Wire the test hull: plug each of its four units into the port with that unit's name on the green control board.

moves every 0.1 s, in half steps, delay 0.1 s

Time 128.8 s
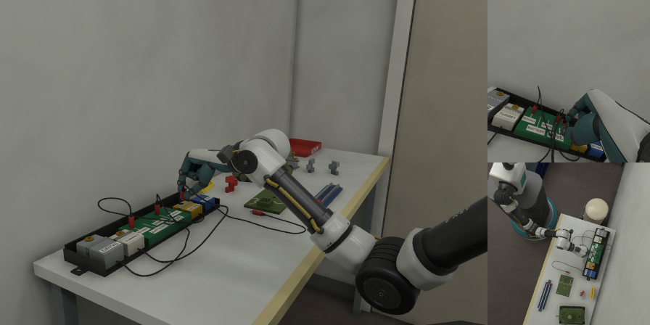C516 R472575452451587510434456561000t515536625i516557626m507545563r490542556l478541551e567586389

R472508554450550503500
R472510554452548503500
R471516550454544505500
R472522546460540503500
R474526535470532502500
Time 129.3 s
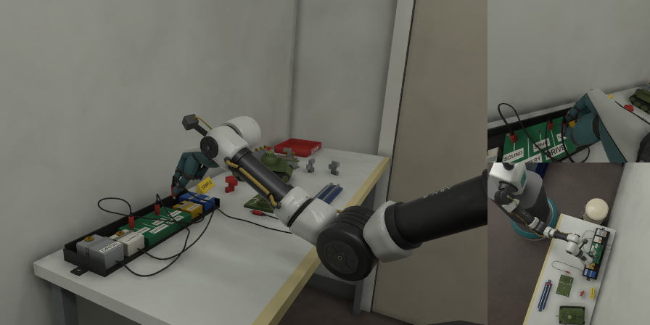C516 R464578465448585493468489594000t515536625i516557626m507545563r490542556l478541551e550573392

R472528526482520501500
R476526515492510501500
R483522505
R490512500
hold
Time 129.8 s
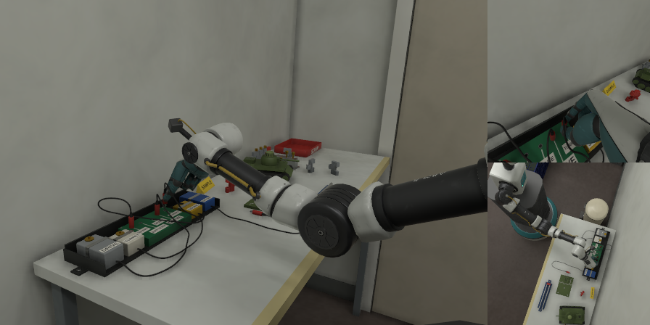C516 R458586471446584489480500598000t515536625i516557626m507545563r490542556l478541551e543564393

hold
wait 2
R501498496
R503500495
R503502495
R502502498
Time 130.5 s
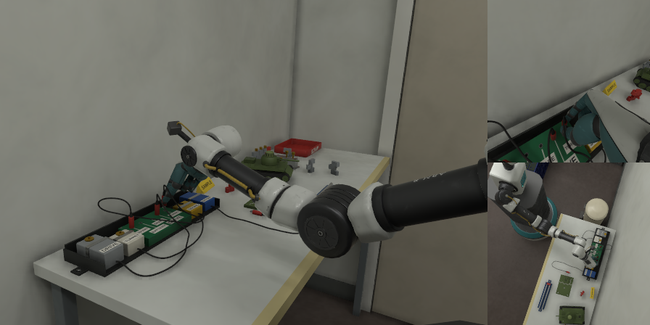C516 R457587471446584489480500598000t515536625i516557626m507545563r490542556l478541551e542564393

R502502498
R502500498
R501502496
hold
R501500496
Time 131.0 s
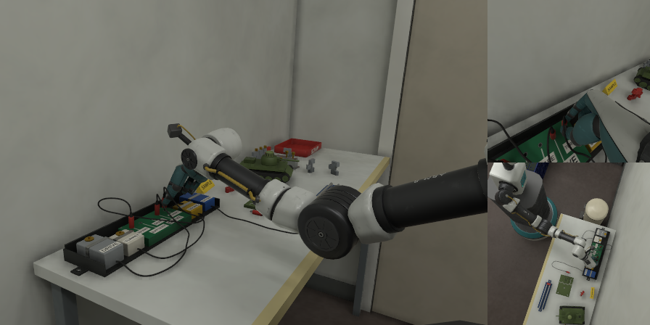C516 R457588471446584489480500598000t515536625i516557626m507545563r490542556l478541551e542565393

R502500498
R502502498
hold
R501502496
hold
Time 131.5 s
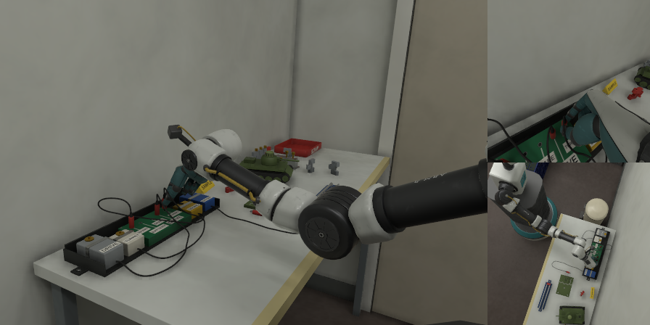C516 R458589471446584489480500598000t515536625i516557626m507545563r490542556l478541551e543565393

R501502496
R502502498
hold
hold
R501502496
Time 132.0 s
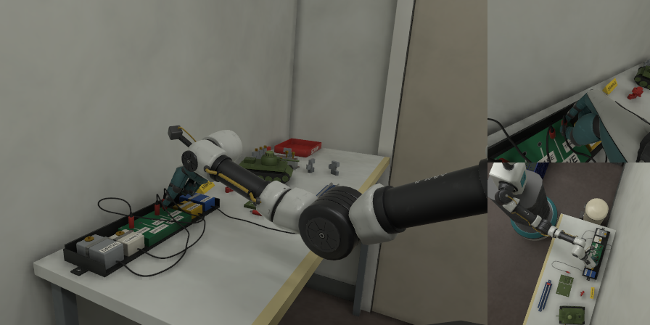C516 R458589471446584489480500598000t516536625i516557626m507545563r490542556l478541551e543565393

hold
hold
R501504496t501520492i504479491r500501500
R501506496t502524490i505475489
R501510494
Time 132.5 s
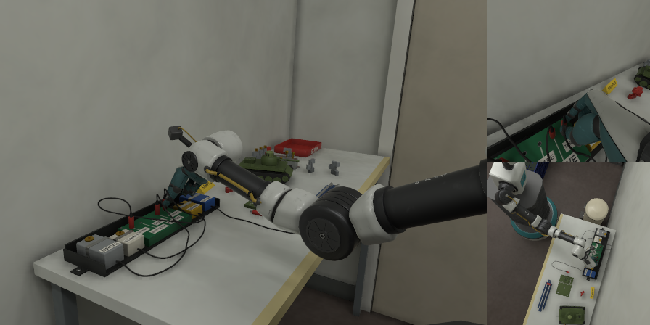C516 R458589471446584490480500598000t516536624i516557626m507545563r490542556l478541551e543565393

R501510494
R501512494
R501514494
R503516493
R503516493
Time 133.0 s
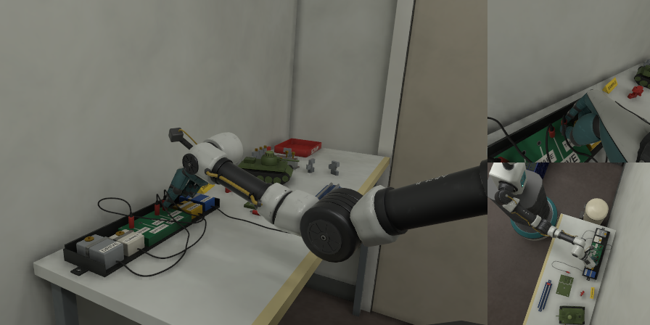C516 R458590471446583490480499598000t516537624i516557626m507545563r490543556l478541551e543566393

R501514494
hold
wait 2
R501512494
hold
hold
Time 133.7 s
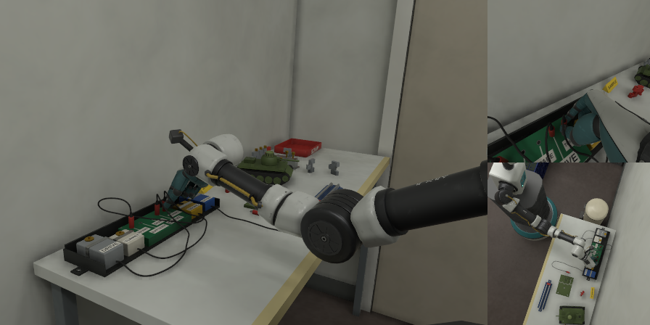C516 R458591471446583490480499598000t517537624i516557626m507545563r490543556l478541551e543566392

R499508494
R499504494
R499500496
R499496496
R499494496
R500492498
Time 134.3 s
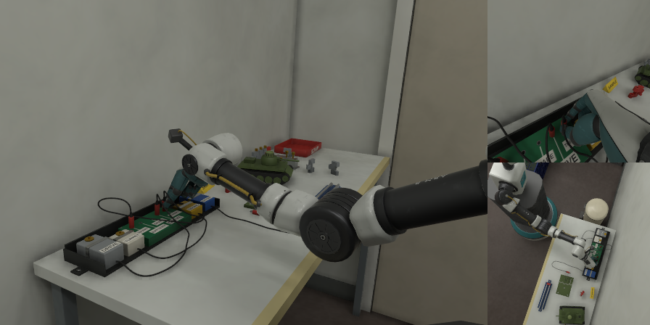C516 R458591471446584490480500598000t517537624i516557626m507545563r490543556l478541551e543565393

hold
R502490498
hold
hold
hold
Rt501517494i503483493m500500502r500499502l500499501
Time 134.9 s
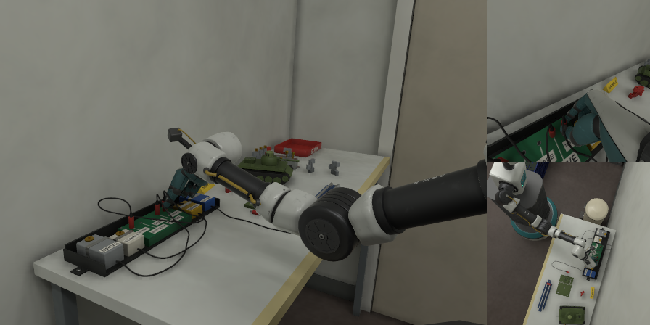C516 R458590471447584489480500598000t516537624i516557626m507545563r490543556l478541551e543565393

R502492498t500503498i501497498m500499507r500497504l501498505
Rt499493500i499507500m500499506r500498508
Rt499492500i499509500m500499508r500499507l500499504
Rt500492500i499509500
Rt500496500i499504500l500500502
Ri500501500m500500502r500500502
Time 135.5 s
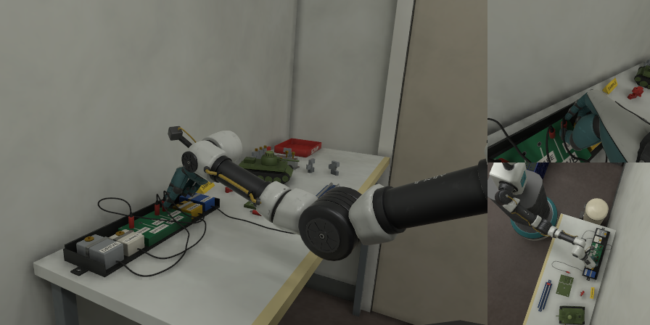C516 R458589471446584489480500598010t515529624i515565626m507543572r490540565l478539556e543565393

Ri500499500l500500502
R501498496l500500502
Rt500501500
hold
R502496498
R512488500
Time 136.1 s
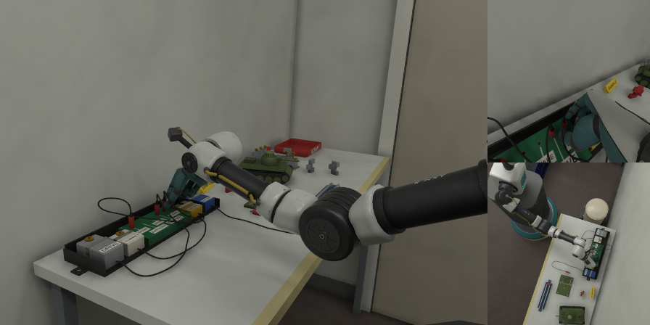C516 R458590471446584489480500598011t515529624i515565625m507543574r490540567l478539559e543565393

R525476501
R543464504504496499500
R556458508512488498500
R567458510528474497500
R569464507542460494500
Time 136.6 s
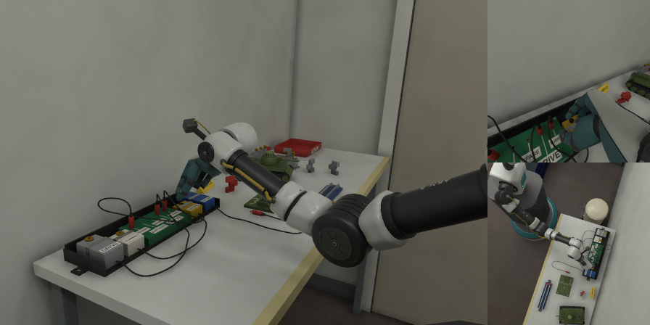C516 R467583473448585491475494597011t515529624i515565625m507543574r490540567l478539559e549569395

R568472505548454493500
R562476505551452492500
R558482505552450494500
R554486504550450495500
R554490504552450494500
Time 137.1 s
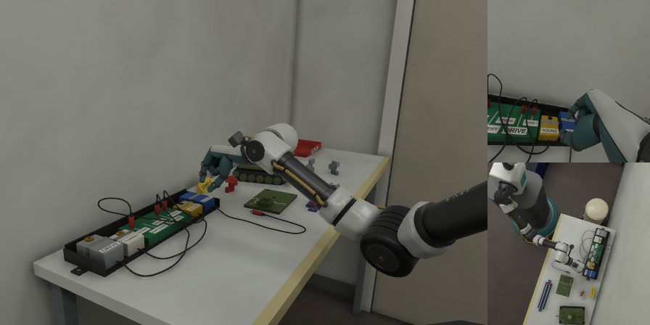C516 R483578475453588509438460567011t515529624i515565625m507543574r490540567l478539559e572577402

R551494503551452492500
R551496503551452492500
R549498503550450495500
R547500503550450495500
R545504504550452493500
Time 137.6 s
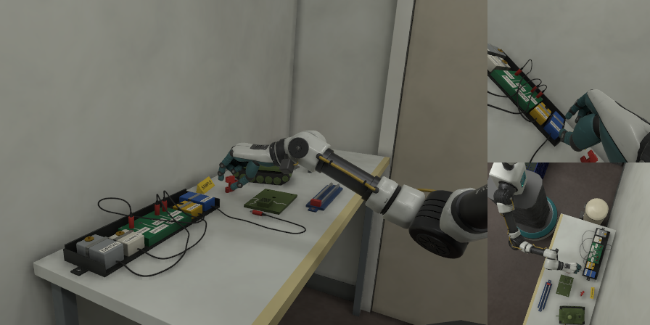C516 R496578477450582528417445512011t515529624i515565625m507543574r490540567l478539559e596572410

R543508502550454493500
R541510502548454493500
R541510502550452495500
R541512502550450495500
R541518500550450495500
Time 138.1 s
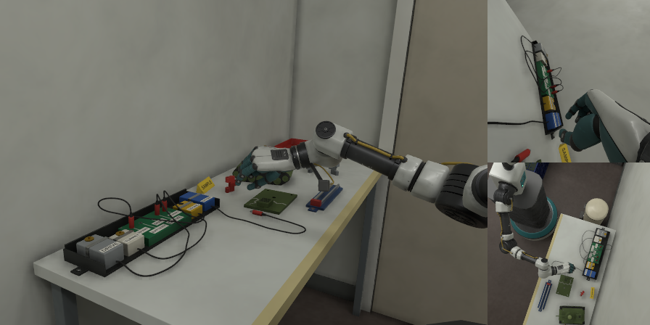C516 R508581480439569540423460450011t515529624i515565625m507543574r490540567l478539559e610559417

R539522501550450493500
R533526502546456493500
R527530501542460494500
R520532500536466495500
R516532499528474497500
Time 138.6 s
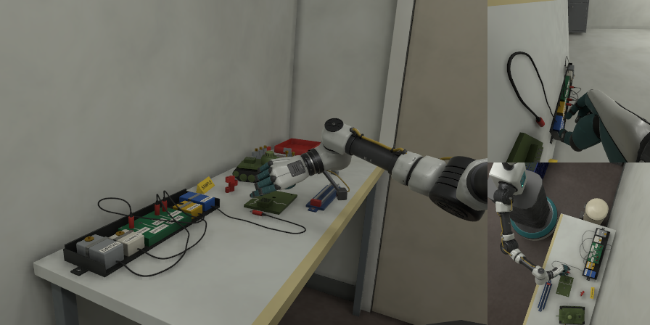C516 R515588481428557539445488417011t515529624i515565625m507543574r490540567l478539559e607557418

R512530498516486497500
R506526497
R504514497502500500500
hold
hold
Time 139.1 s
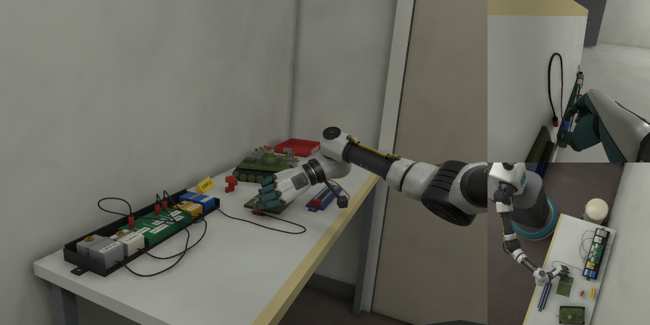C516 R517594481425554538453497412011t515529624i515565625m507543574r490540567l478539559e604560418

hold
R499504496
R499512496
R500516498500498500500
R502514498
R501510496
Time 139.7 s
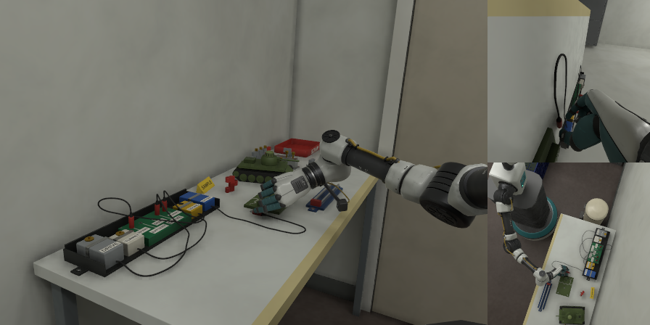C516 R516597481425554538453497412011t515529624i515565625m507543574r490540567l478539559e602561417

R501506496t500504500i500495500
R502504498
R502502498t500504500i500494500
Rt500504500i501494500
Rt501504500i501494500
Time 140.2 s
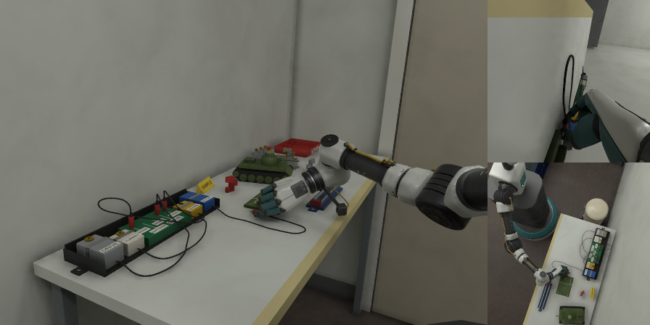C516 R517600481425554537454497411004t514532624i515560626m507543574r490540567l478539559e601561417

Rt501504500i501494500
Rt501501500i501496499
Rt501506498i501492497m500500498r500500498l501500499
Rt501511496i502487495m500500497r500500497l501500497
Rt502513496i503486495m500500497
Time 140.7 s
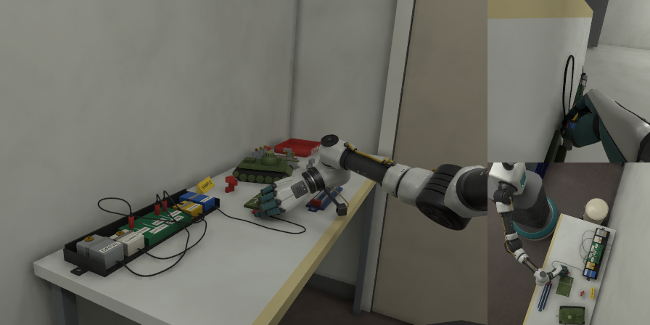C516 R517600481425554537454497411001t514534625i516557626m507543574r490540566l479539559e601561417

Rt502514496m500500497r500500497l501500497
Rt502513496m500500497r500500497l500500498
Ri502486495m500500497l500500498
Rm500500497r500500497l500500498
R501492496
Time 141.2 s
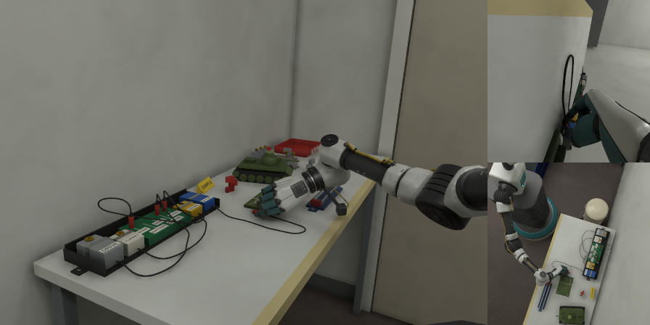C516 R516599481425554537454497411000t515535624i517557626m507544569r491540561l479539555e601561417

R499478496m500500497r500500497l500501498
R493460493494506501500t501510497i501488496m500500497l500501498
R484442489482518503500t501507498i500492497m500500497r499501498
R474438482469532508500t501505499i500493498m500501499l500501499
R463438478459542512500r499502500l500501500
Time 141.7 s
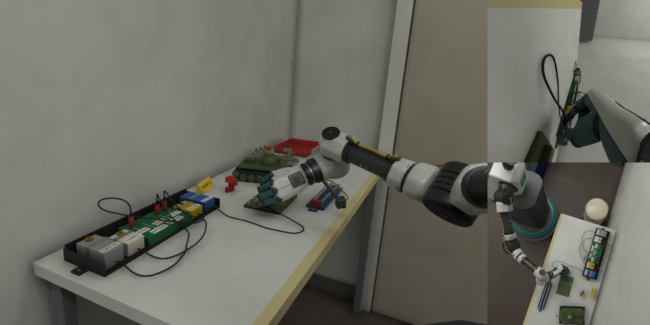C516 R513590480428557540444486419001t515534624i516557626m507544564r490541558l479541552e606559417

R457448476453548511500t501507498m500500501
R453456476451548511500t501509497i501492497
R453464476454548513500t501511496i502490496m500500499r500501499
R455470478458544512500t501512496i502488496l500500499
R459474477459540512500t501513496i502487495r500501498
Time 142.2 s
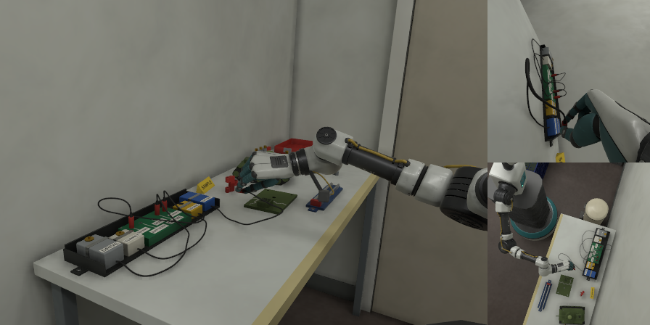C516 R503581475439567542422456456001t515534624i516556626m507544564r490542558l478541552e611561415

R457478478459540512500m500501499
R457480478461540511500
R455480480459542512500t502514496
R451480479455546511500
R447482477453550511500
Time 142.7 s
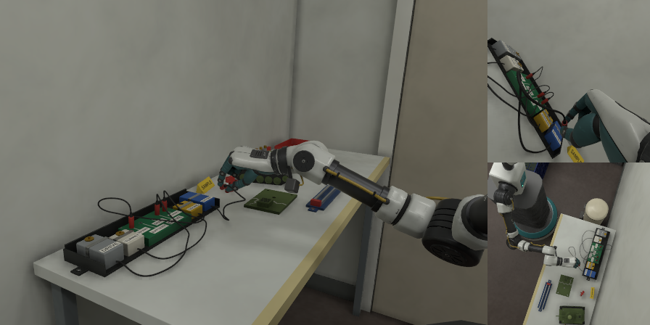C516 R492577470446576536420441504001t515534624i516556626m507545563r490543556l478541551e601575407

R445484476452552513500
R443490476450552514500
R441492477449554512500
R439496477447554512500
R439498477447554512500
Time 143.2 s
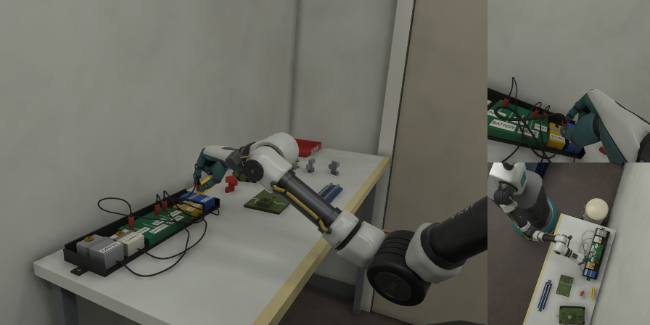C516 R477575464451584524442448563001t515535624i516556626m507545563r490543556l478541551e573585393

R439504477447552512500
R436506475449552512500
R436512475449552512500
R439516477453548511500
R444522482459542510500t501509497i502491497m500500499l500501500
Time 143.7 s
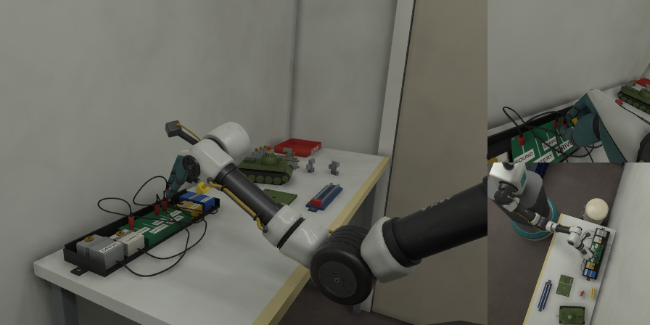C516 R459578457448585505488486598001t515535624i516556626m507545563r490543556l478541551e542575381

R450526485473528507500t500508498i501492498
R457530488484516503500t500506498i501494498m500499501l501500501
R468526492494508501500i501492498r500499501
R479520496t501507498m500499503r500499502l501499502
R491510496
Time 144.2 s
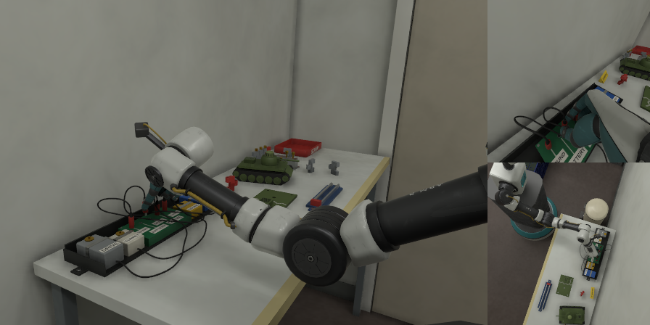C516 R449585455446584501503500600001t515534624i516556626m507544564r490542557l478542552e535568379

hold
R502496498
hold
hold
hold
hold
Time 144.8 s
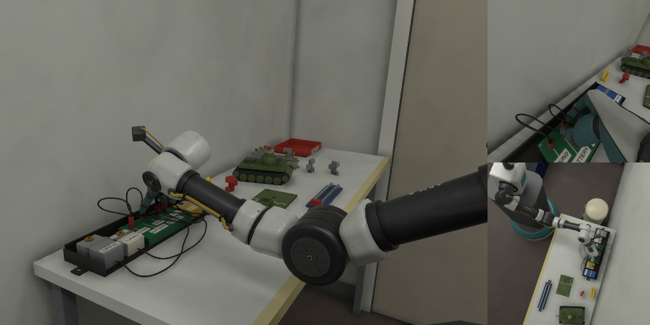C516 R448586455446584502503500600001t515534624i516556626m507544565r490542558l478541553e534567379

hold
R502498498
R502500498
R502502498
R501500496500498500500
R499498494500494500500
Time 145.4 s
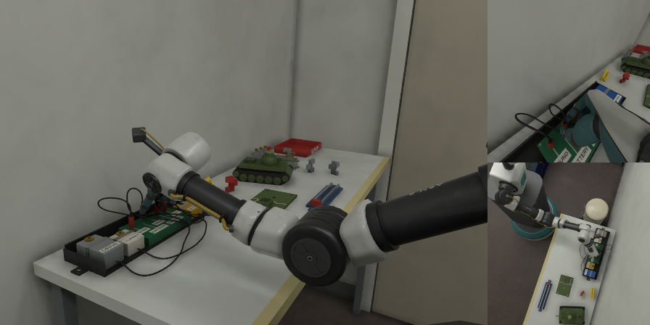C516 R448587455446584502503500600001t515534624i516556626m507544565r490542558l478541553e534568379

R499496494500492500500
R499496492500490500500
R498496490500490500500
R498496490500490500500
R499496492500490500500
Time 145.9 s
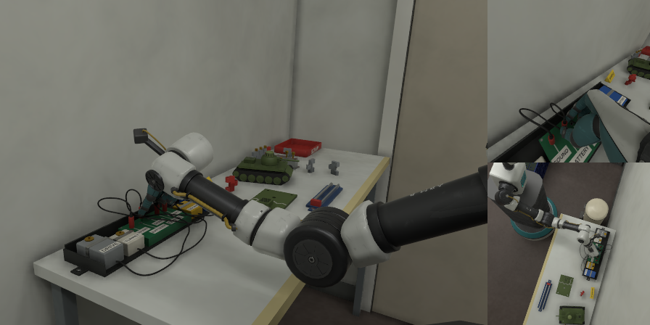C516 R448587453446584497494500600001t515534624i516556626m507544566r490542558l478541553e535568379

R499494494
R499494494500496500500
hold
hold
R502496498
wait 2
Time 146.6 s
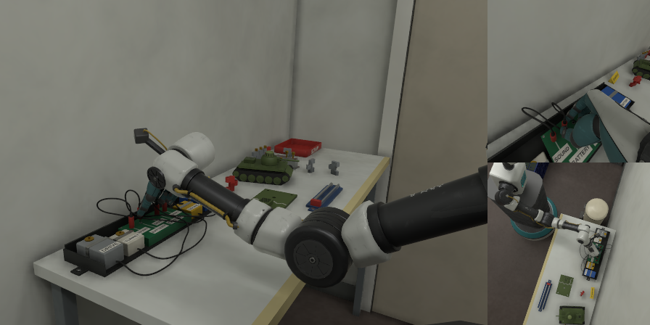C516 R447587452446584495491500600001t515534624i516556626m507544566r490542558l478541553e536569379

hold
R502498498
R502500498
R502502498
hold
R501500496
R501502496
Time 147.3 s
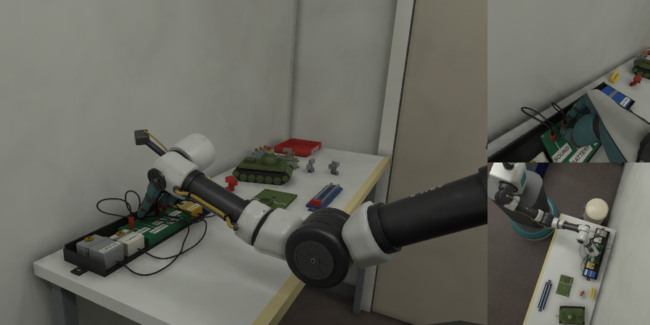C516 R447588452446584495491500600001t515534624i516556626m507544566r490542558l478541553e536569379

hold
R502502498t501508498
R502502498t501509498i502490497
R502504498t501511497i502489496m500500499r500501499l500500499
Rt501512496i502488495m500501498r500501498
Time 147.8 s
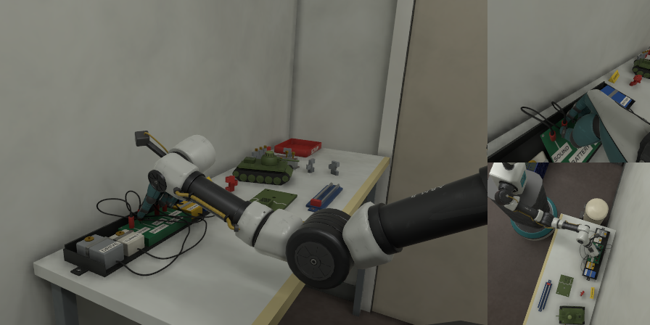C516 R448589452446584495491500600001t515534625i516556626m507544566r490542558l478541553e536569379

R501506496500500500500t501514496i502486495
Rt501515495i502485494m500500498l500501499
hold
hold
hold
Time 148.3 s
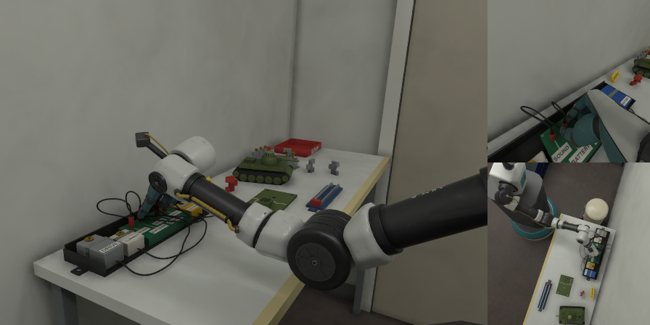C516 R448589452446584495491500600001t516535624i516555626m507545563r490543556l478542551e536569379

R501506496t502521492i504479491
R501508496t502525491i505476489
R501512496t502525490i505475488
R501514496
R501516496
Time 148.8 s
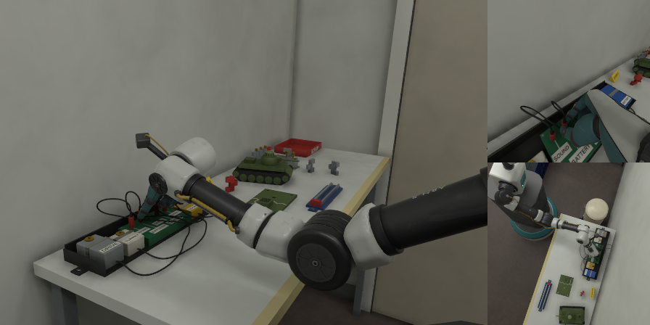C516 R448589452445584495491500600000t516535624i516555626m507545563r490543556l478542551e536570379

R501518496
R501520494
R501520494
R501520494
hold
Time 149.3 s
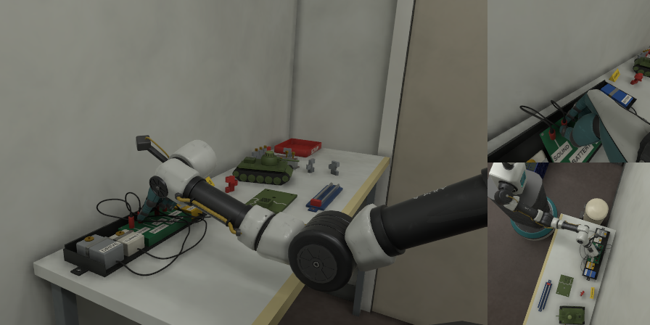C516 R448591452445583495491499600000t516535624i516555626m507545563r490543556l478542551e536570379

hold
R503514493
R503516493
hold
R501514494
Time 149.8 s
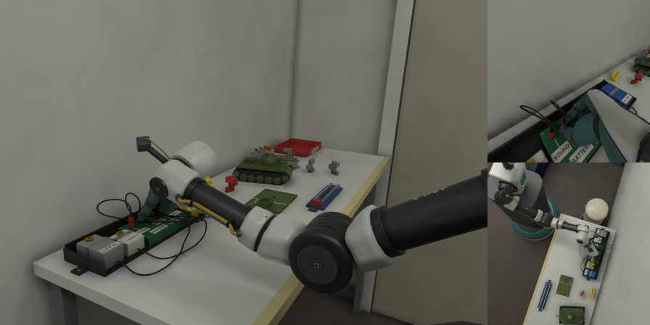C516 R448591452445583496491499600000t516535624i516555626m507545563r490543556l478542551e537570379

R501510494
R501506496
R501502496
R501498496
R502496498
R502494498
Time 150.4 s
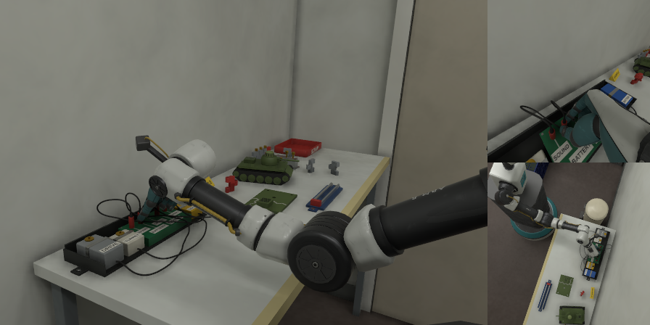C516 R448591452446584495491500600000t516535624i516555626m507545563r490543556l478542551e536570379

R502492498
Rt502521492i504478491r500500499
R502492498t501514495i503485494m500501499
Rt500512497i502487496
Rt501514496i502486495
Rt501517495i502483494
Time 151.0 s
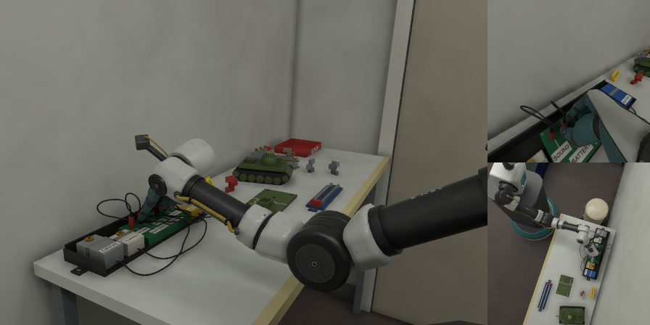C516 R448590452446584495491500600001t515534625i517556626m507545562r490543556l478542551e536570379

Rt501514496i502486495
Rt501512496i502488496m500499501r500500501
Rt501505498i501497498m499501504r500498503l500500502
Rt500497499i499506499m499499509r500498505l501497505
Rt500494499i499509499m500499507r500498508l501497507
Rt500494500i499510500m500499506
Ri499506500m500500504r500500504l500500504
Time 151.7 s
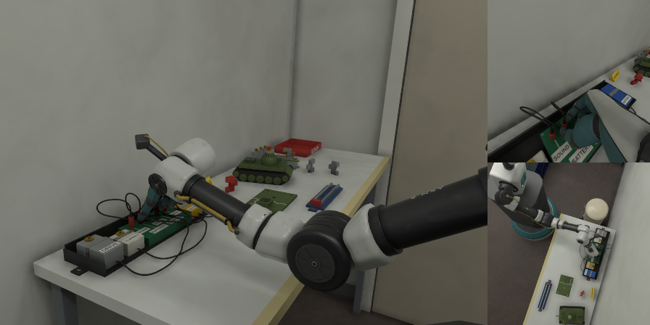C516 R448590452446584495491500600007t515531624i515561625m506544570r490540563l479539557e536570379

Rt500499500i500503500r500500502
hold
Rm500499501
R502498498
Ri499501500
hold
R506494497
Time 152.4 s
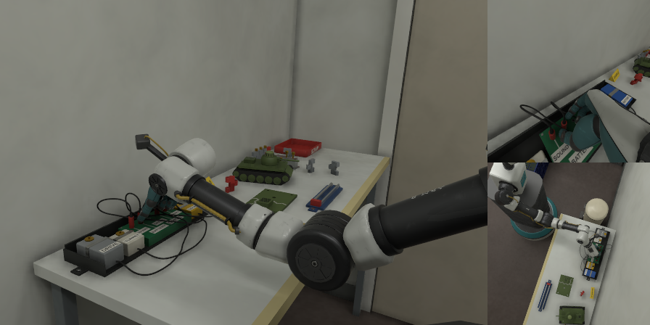C516 R448590452446584495491500600011t515529624i515565625m506544574r490540566l478539560e536570379

R514484497
R526474499
R538464499
R552454496
R566444492
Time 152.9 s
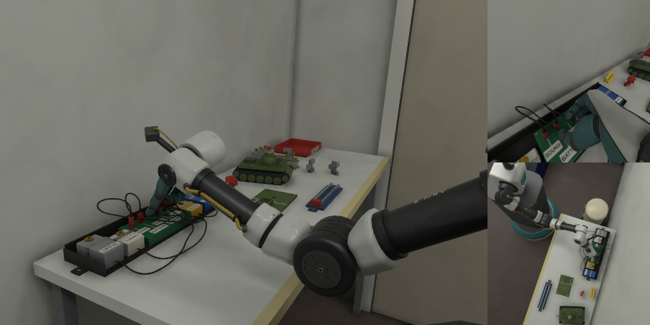C516 R455584452446584495491500600011t515529624i515566625m506543574r490540566l478539560e541574380

R573438488
R576438484i500499500
R576438480
R575438478
R571442476
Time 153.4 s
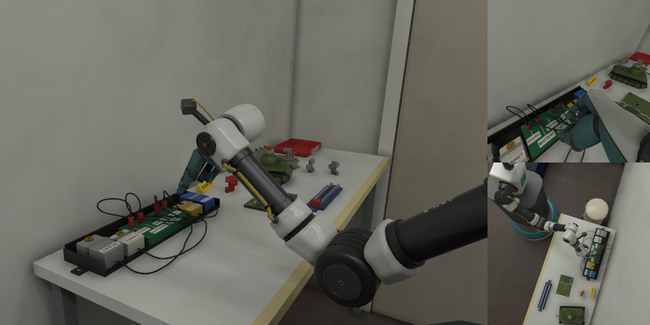C516 R474569449445584495491500600011t515529624i515565625m506543574r490540566l478539560e550579384

R565448478
R555454479
R546462483
R534472485
R526478489
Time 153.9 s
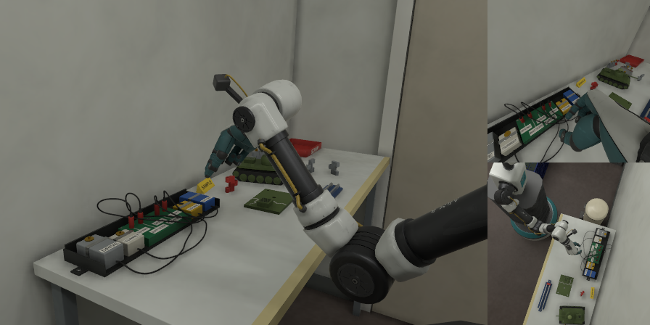C516 R487559445446584495491500600011t515529624i515565625m506543574r490540566l478539560e555580388

R517484491
hold
hold
hold
hold
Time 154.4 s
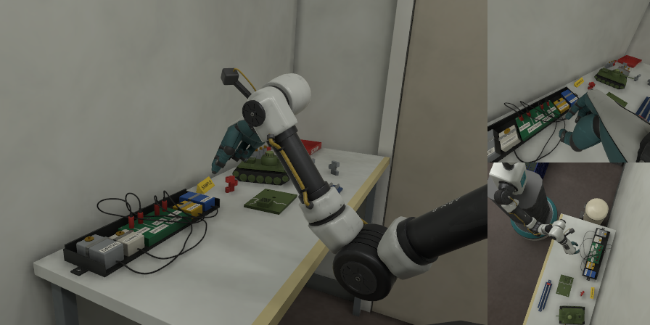C516 R490557444446584495491500600011t515529624i515565625m506543574r490540566l478539560e557580390

hold
hold
hold
hold
hold
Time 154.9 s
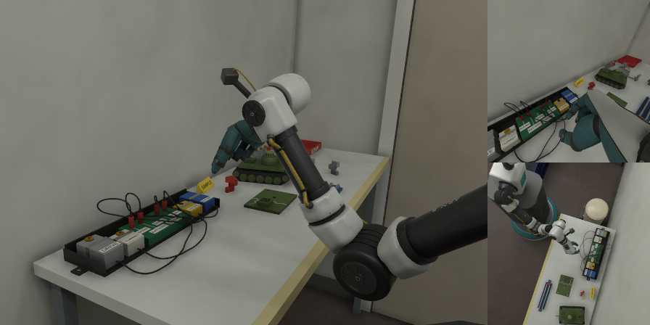C516 R490557444446584495491500600011t515529624i515565625m506543574r490540566l478539560e557580390

done
